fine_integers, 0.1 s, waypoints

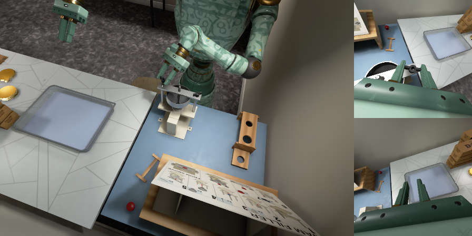R 617 -409 435, 76 3 -65, 3 -100 -1, 22. L 522 -45 297, 68 -29 -68, -40 -92 -1, 39. Base. Camera 1012 208 875, -49 -17 -85, -41 91 5
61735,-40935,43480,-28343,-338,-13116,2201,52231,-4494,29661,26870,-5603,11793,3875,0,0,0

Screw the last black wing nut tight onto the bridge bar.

61692,-40868,43573,-28341,-324,-13163,2202,53088,-4727,28136,26807,-5520,11802,14,-3,-2,2
